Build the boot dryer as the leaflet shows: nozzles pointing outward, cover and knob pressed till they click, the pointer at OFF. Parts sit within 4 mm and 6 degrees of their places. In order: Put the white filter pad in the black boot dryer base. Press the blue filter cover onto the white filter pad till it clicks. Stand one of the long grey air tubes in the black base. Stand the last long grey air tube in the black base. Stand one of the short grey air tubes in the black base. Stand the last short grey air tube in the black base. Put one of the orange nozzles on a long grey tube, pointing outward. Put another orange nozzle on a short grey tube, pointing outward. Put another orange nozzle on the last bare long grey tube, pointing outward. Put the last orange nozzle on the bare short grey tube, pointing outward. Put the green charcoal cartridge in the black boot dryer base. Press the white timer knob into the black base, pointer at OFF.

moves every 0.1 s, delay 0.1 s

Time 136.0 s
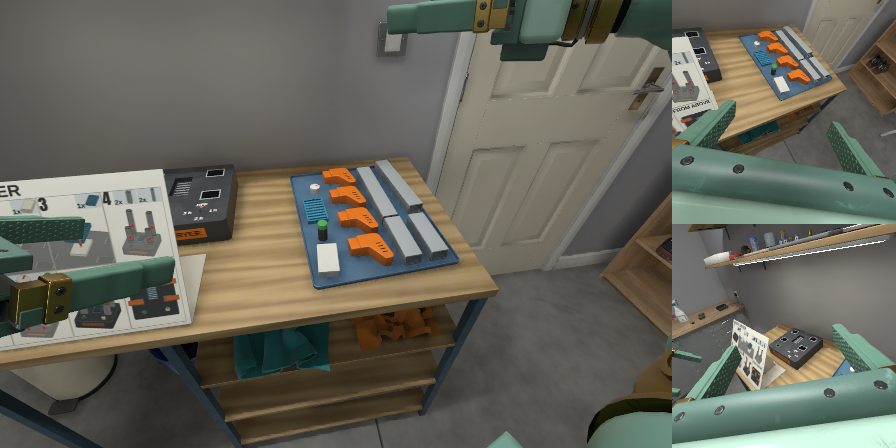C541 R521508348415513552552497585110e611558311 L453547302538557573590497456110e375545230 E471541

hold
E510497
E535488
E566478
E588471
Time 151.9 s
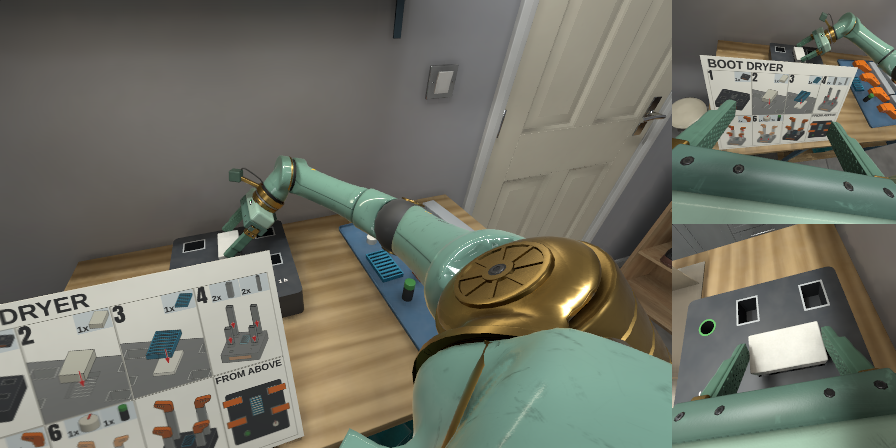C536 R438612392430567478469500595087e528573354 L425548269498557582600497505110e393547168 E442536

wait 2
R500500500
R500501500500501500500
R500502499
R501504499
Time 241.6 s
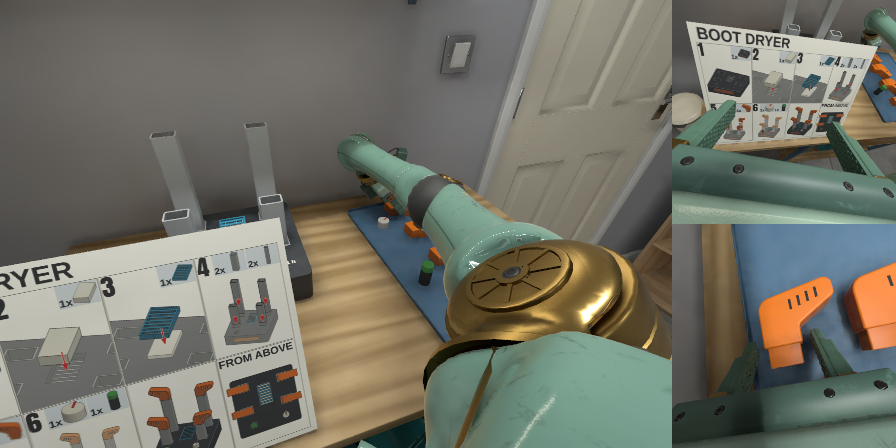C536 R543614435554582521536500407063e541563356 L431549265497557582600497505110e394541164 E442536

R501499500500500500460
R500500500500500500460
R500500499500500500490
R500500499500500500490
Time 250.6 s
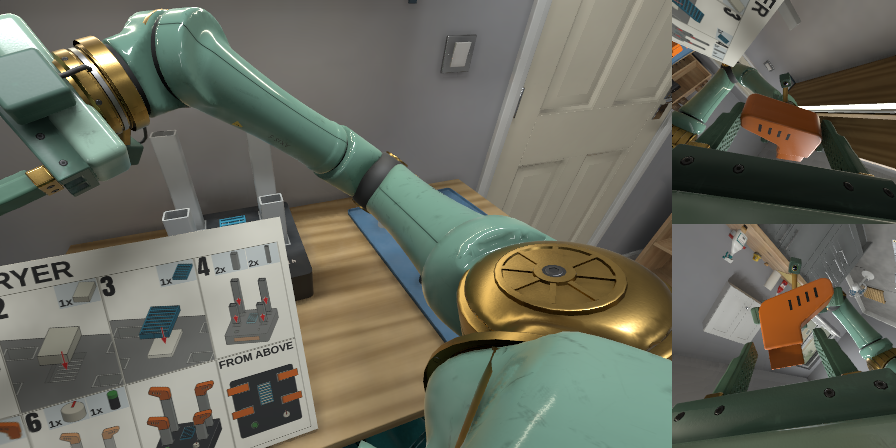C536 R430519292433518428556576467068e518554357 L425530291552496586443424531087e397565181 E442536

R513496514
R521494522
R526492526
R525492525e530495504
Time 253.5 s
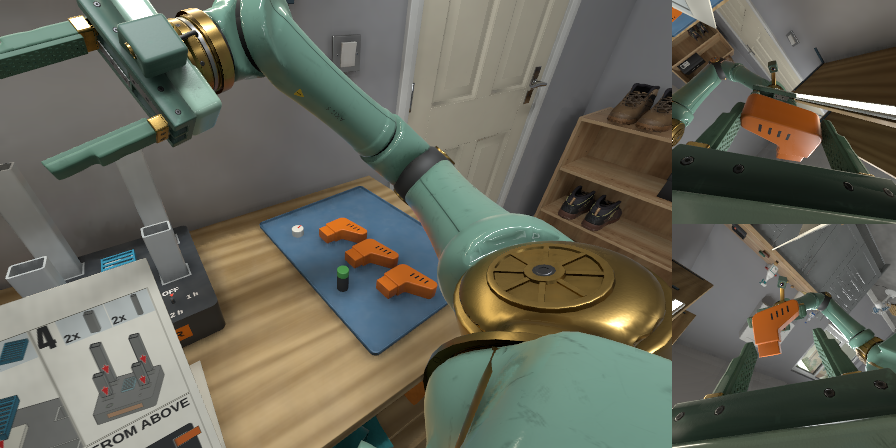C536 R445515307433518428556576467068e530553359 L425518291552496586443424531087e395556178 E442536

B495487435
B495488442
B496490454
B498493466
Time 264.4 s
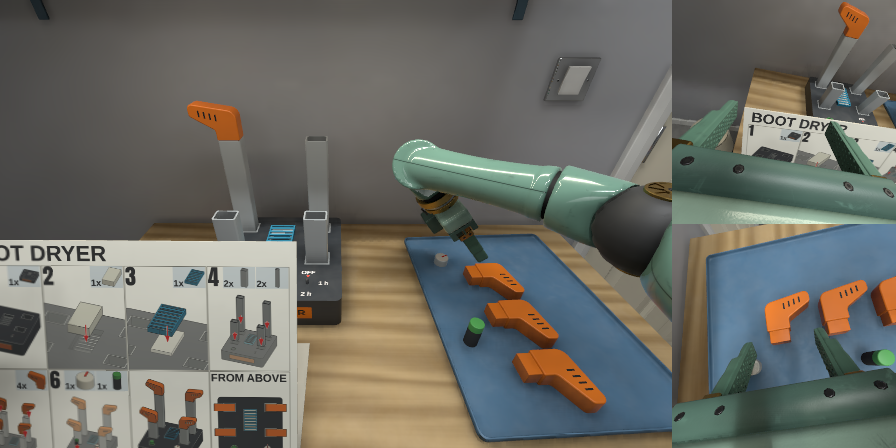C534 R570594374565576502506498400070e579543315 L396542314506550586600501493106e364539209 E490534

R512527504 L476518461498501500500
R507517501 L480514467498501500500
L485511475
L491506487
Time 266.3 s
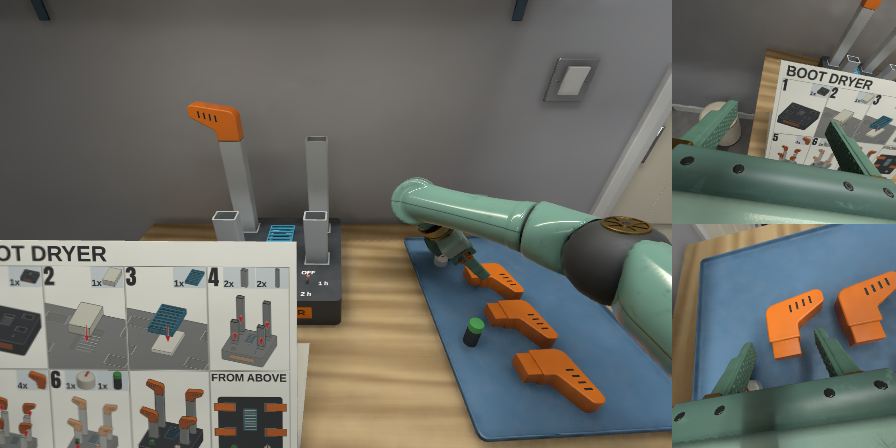C534 R577608377571571503504500400070e576553315 L384551297507553584600500491106e372543182 E490534

R508519500
R506513500
R504508500
R501503500
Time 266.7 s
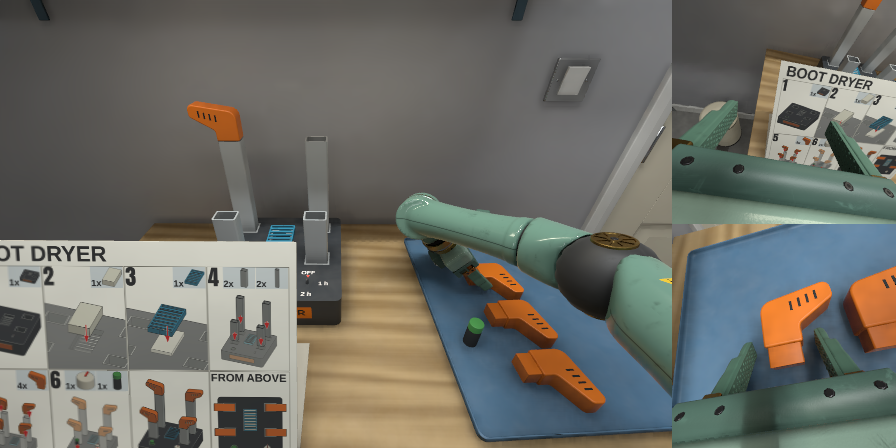C534 R580615377571570503504500400070e575557315 L384551297507553584600500491106e372543182 E490534

hold
R500500499500499500460
R500500499500500500460
R500500500500500500460
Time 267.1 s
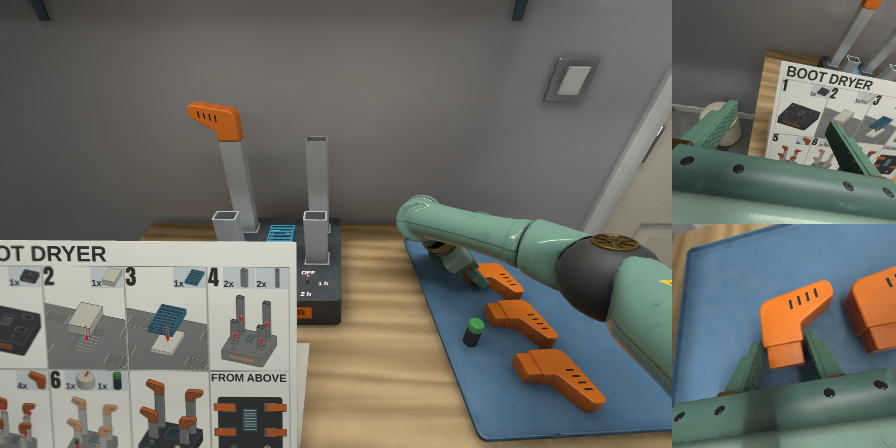C534 R580616377571570503505500400044e575558315 L384551297507553584600500491106e372543182 E490534

R500499500500500500490
R500499500501500500490
R500499500501500500490
hold
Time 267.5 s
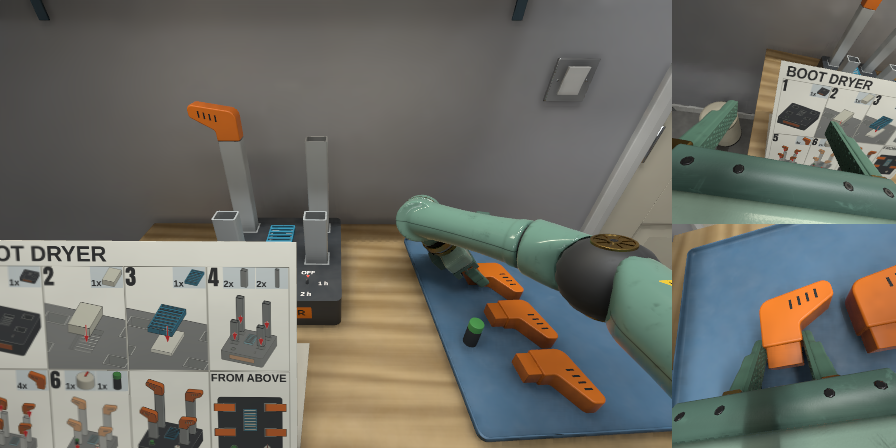C534 R580616377571570504505500400043e575558315 L384551297507553584600500491106e372543182 E490534

R500500499
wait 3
R500484500
R499468499500499501500
R492458494497497506500
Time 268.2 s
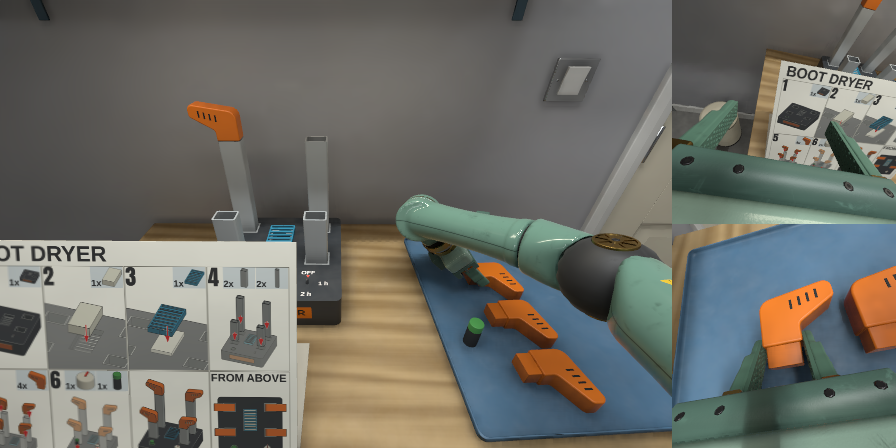C534 R580613377571570504505500400043e576557314 L384551297507553584600500491106e372543182 E490534

R483456486494494513500 L502498499500500500504
R474457481492490520500 L510490503
R469461477491487525500 L520479508
R467466476491485527500 L530470512
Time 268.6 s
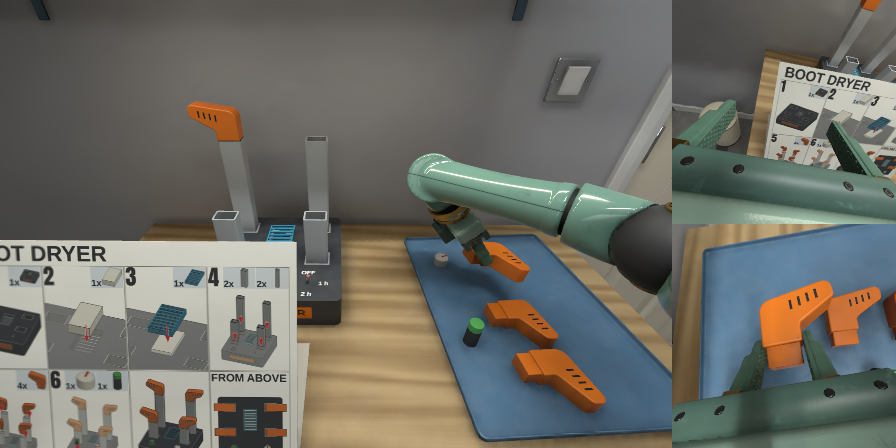C534 R573595372557582506515496401043e587546313 L386549297507553584600500491110e372542183 E490534

R465468476492483529500 L536464515
R465470477493482530500 L539461516
R465470477495481532500 L541459517500501499500
R465469477498480533500 L544460518500502495500
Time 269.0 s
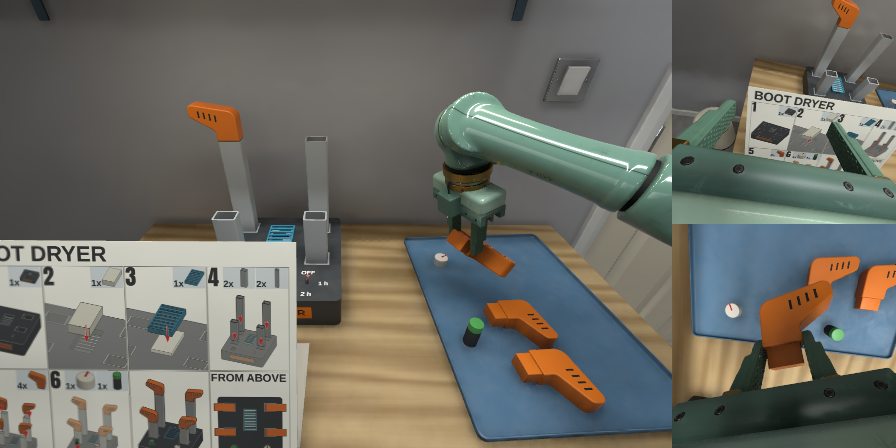C534 R558582362517598505541497409043e598540308 L401534304507554584600500491110e365538201 E490534

R466469477501480533500 L546464518499504490500
R466469477503480533500 L547472516497507480500e505487546
R466468477505481533500 L546481514495510472500e504491530
R467467477508482533500 L545488513492512469500e504498523
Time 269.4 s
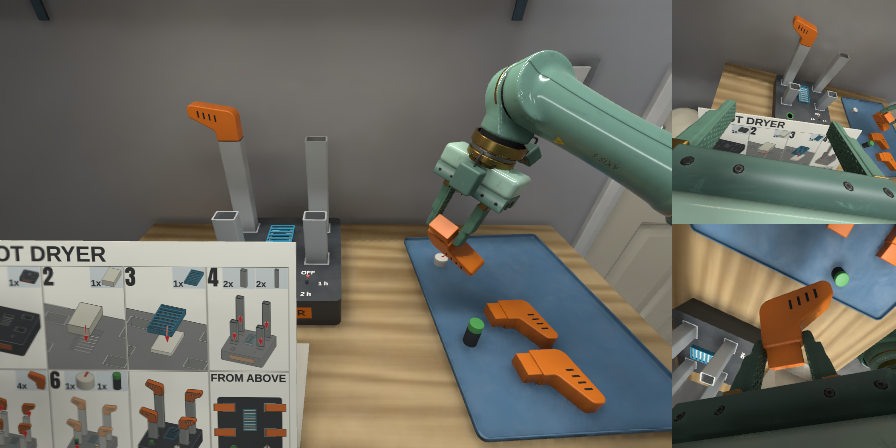C534 R543569352469595504562524425043e607544302 L420519311522553582597483485110e364532228 E490534

R467466477510482533500 L544493512489513467500
R468466478511484533500 L542497511487514467500
R468464477513486533500 L540501510485515468500
R468463476514488533500e503528489 L539505509483515470500
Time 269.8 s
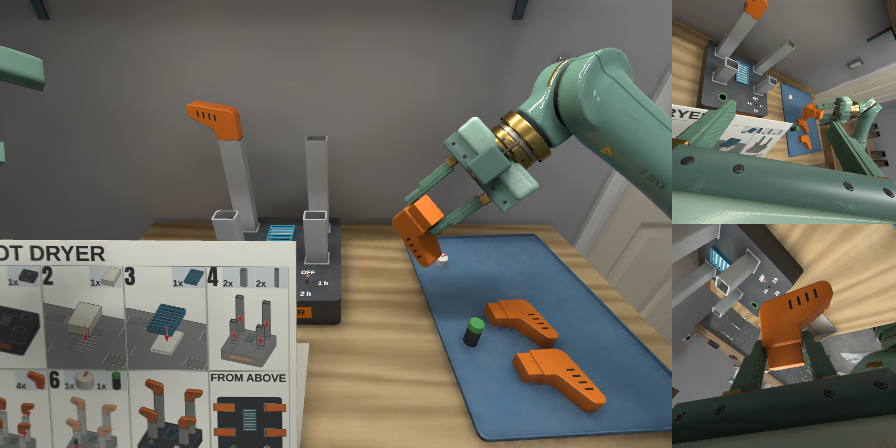C534 R529555343428569502559562448043e612554297 L440515317560546566574438476110e367533239 E490534

R468462476515490533500 L538508509481516471500
R469461476516492532500 L538509509480517474500
R470461475516494530500 L538510509479517477500
R472461475514496527500 L539510508481516481500
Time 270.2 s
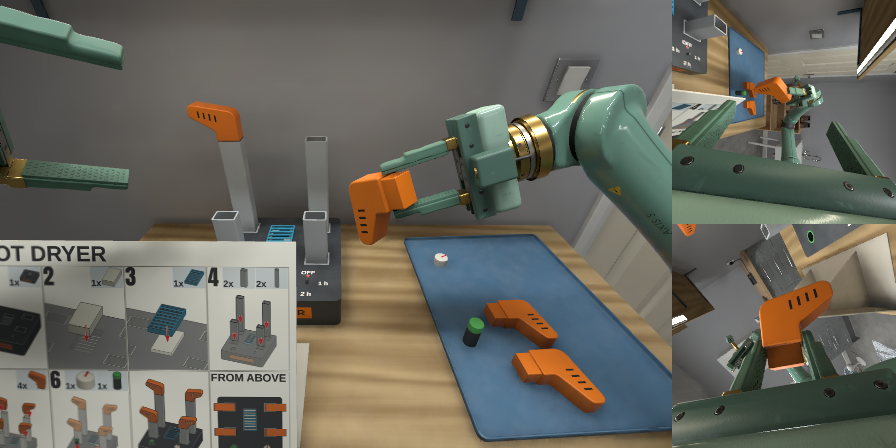C534 R515539332404529500528592474043e611567294 L457519321589528536535408485110e371541252 E490534

R473463476513498524500 L539509508484514485500e529530540
R477469479510499519500 L534506506490509491500e529530533
R482475483507500514500 L528505504495504495500e524522524
R490485490503500508500 L516501500e512511511
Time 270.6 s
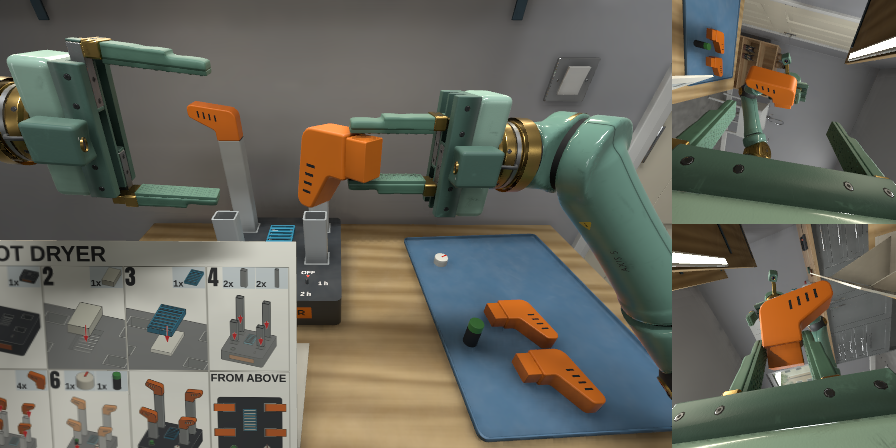C534 R503524322400496498496600493043e600579296 L473523325598513512512401503110e383553268 E490534

R497495495501500503500 L505500499500500500500
hold
L500500499500500500500
R500499500 L502500500
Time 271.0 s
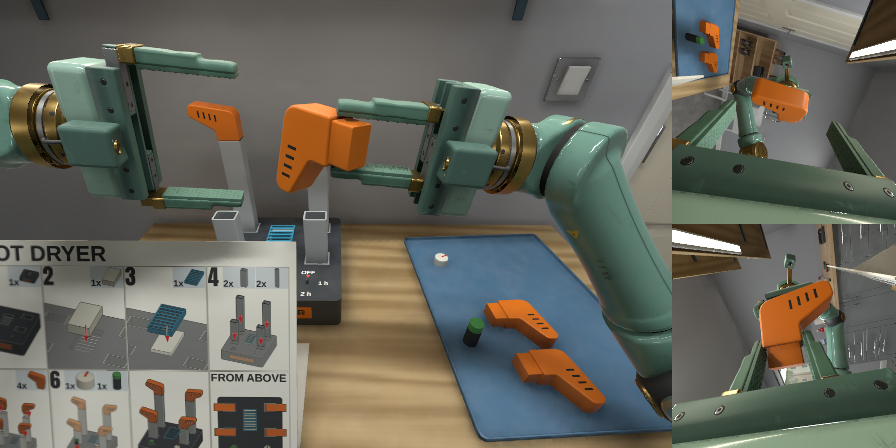C534 R501521320401489498489599496043e597580297 L478523325599512511511401504110e386556271 E490534

L512503502
L524506504499499500500
L530506504498499500500
L530504503
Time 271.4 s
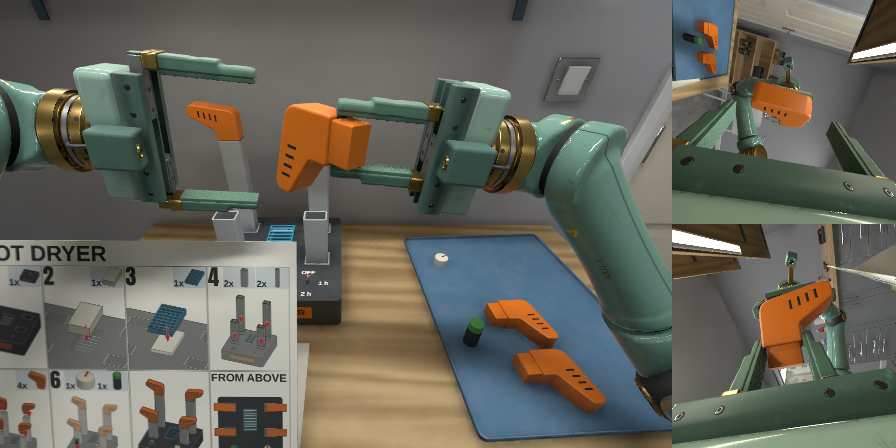C534 R501520320401489498489599496043e597580297 L483525326599512511511401505110e389556274 E490534

L524503502
L516502501e506497506
L508501500
hold
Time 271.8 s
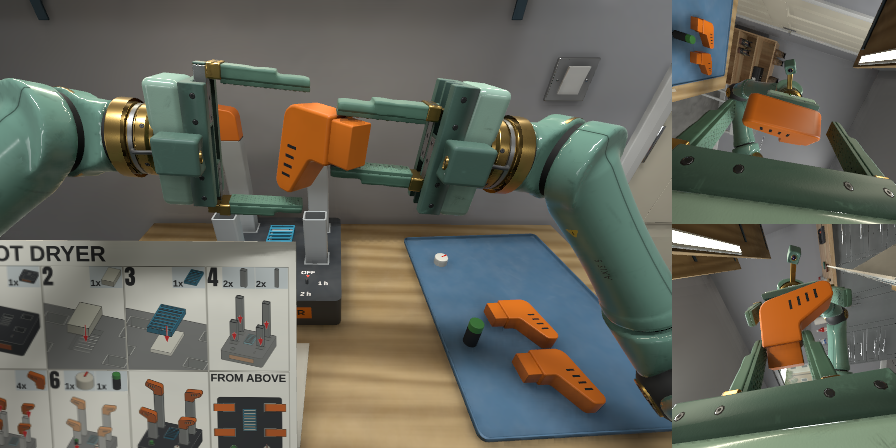C534 R501520320401489498489599496043e597580297 L493526328599512511511401507110e394556279 E490534

L500499499
L500499499500499500460
L500499499500499500460
L500499499500500500460
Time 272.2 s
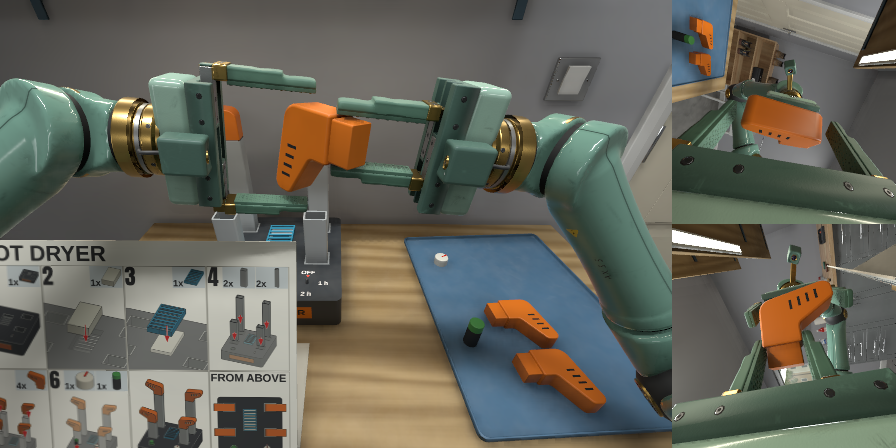C534 R501520320401489498489599496043e597580297 L494526328599512512511401507092e394555279 E490534

L500500500500500500490
L500500500500500500490
L500500499500500500490
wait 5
R500499499500500500525
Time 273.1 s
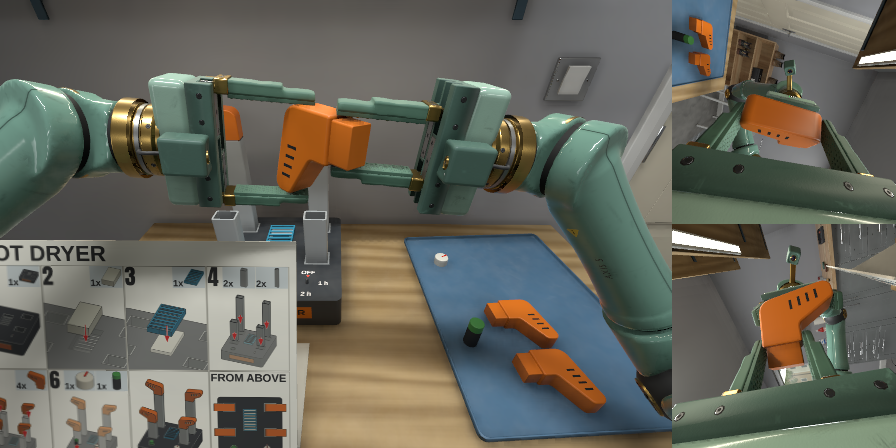C534 R501521320401489498490599495043e597580297 L494526328599511512511401507087e394556279 E490534

hold
hold
hold
R507500499
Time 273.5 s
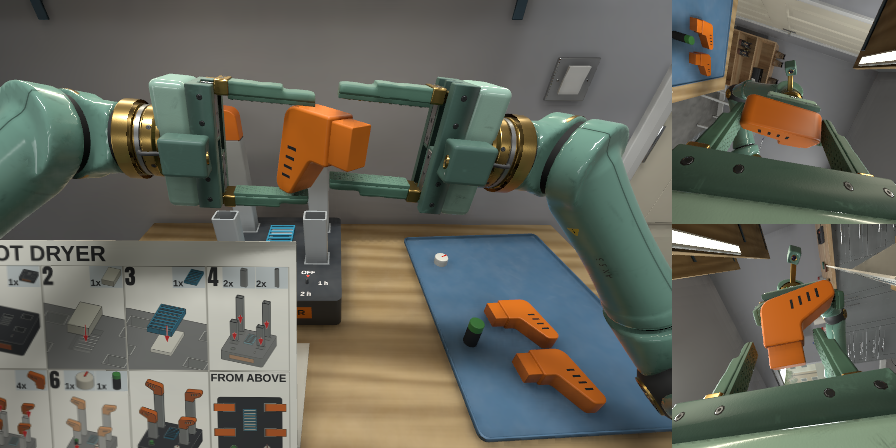C534 R501520320401490498490599495068e597580297 L494526328599512512511401507087e394556279 E490534

R519502500
R530503500
R537503500
R536503500 L495501506502498502500
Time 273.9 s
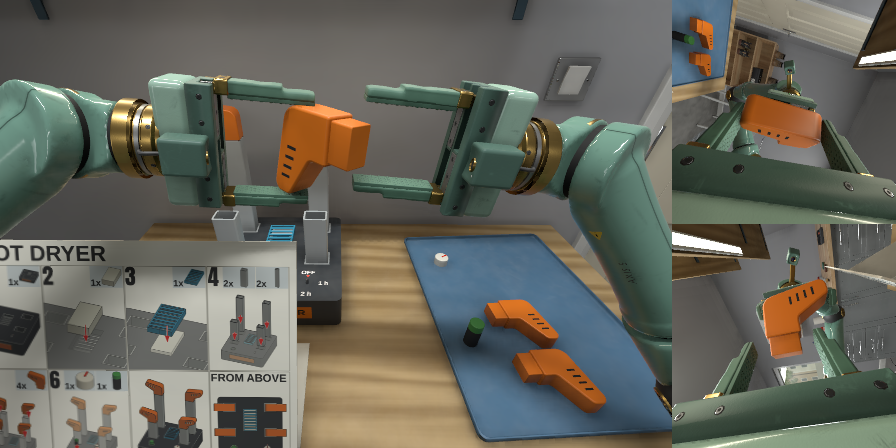C534 R508521320401489498490599495068e602581293 L494526328599512512511401507087e394556279 E490534

R530503500 L485506517506495506500
R520502500 L476511526510490512500
L469514534514486518500
R501500499501500500500 L466515536517484522500
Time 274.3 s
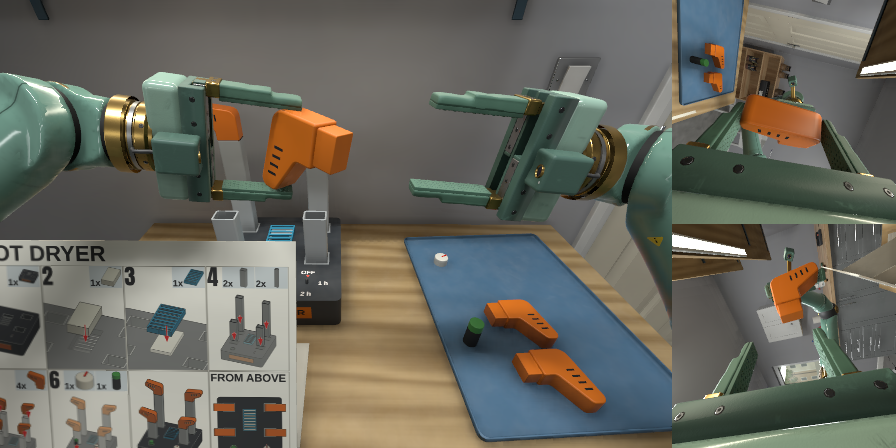C534 R521523320401489498490599495068e609582286 L488529334596519521520402500087e392553277 E490534

L465516537518484526500e490475494
Re502498499 L465515536517484529500
L465514535516484531500
L465513533515485532500
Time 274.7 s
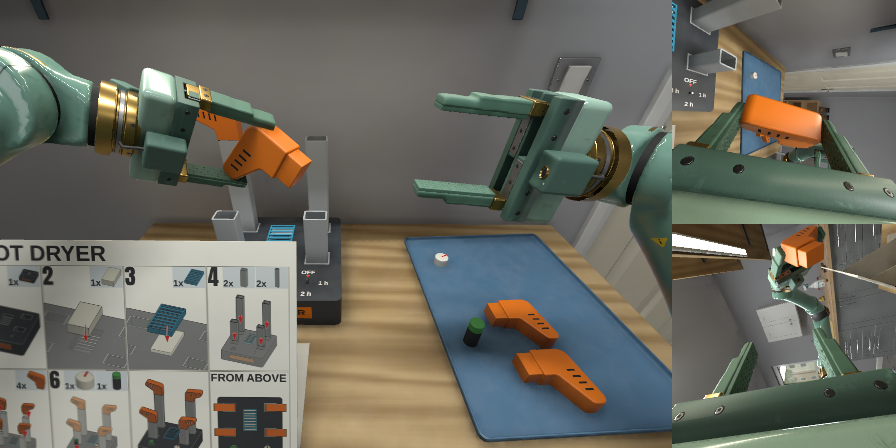C534 R521523320401489498489599496068e609582285 L473536350576543549556419485087e388544275 E490534

L464513534513487534500
R500499500 L463514534511488534500
L461515534509488534500
L462517532506489532500
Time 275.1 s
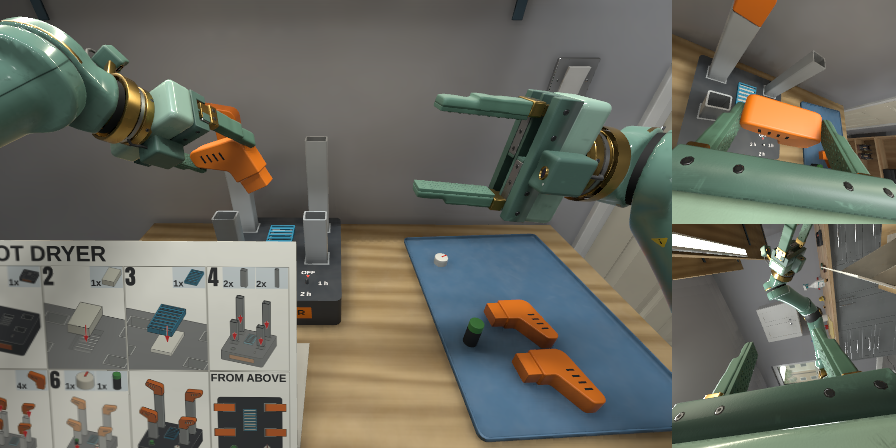C534 R521523321401489498489599496068e609582285 L457543365538560570590459487087e391536278 E490534

L465519530503491528500
L474523523502494519500
L487527511501497509500
L496522502501499503500
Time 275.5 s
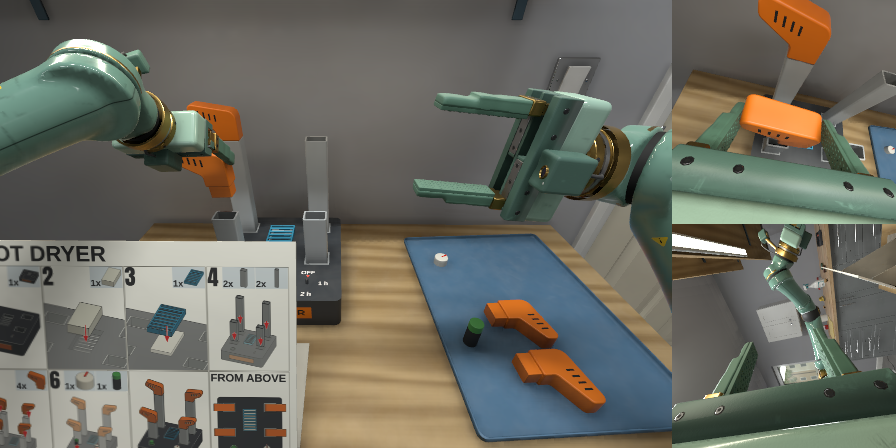C534 R521523321401489498489599496068e609582285 L443551378504565576600497497087e397534282 E490534

L500511499
hold
hold
hold
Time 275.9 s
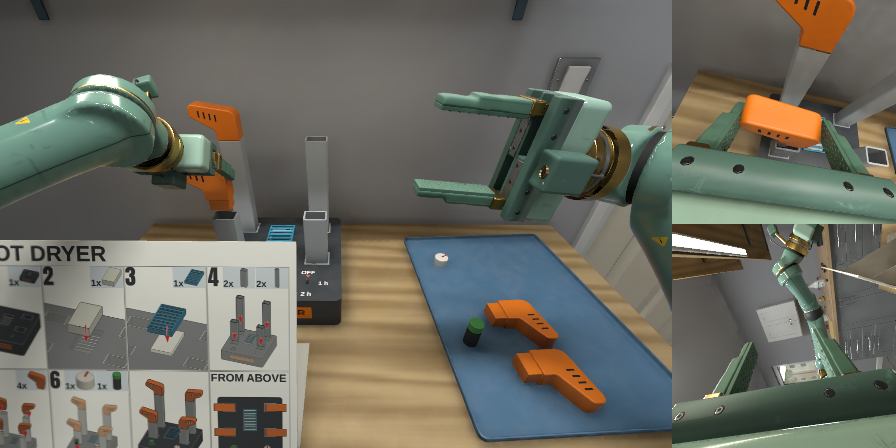C534 R521523321401489498490599496068e609582285 L442557379501564577600500498087e396537282 E490534

L500503499498499500500
L501506499497498500500
L501506500
L500505500
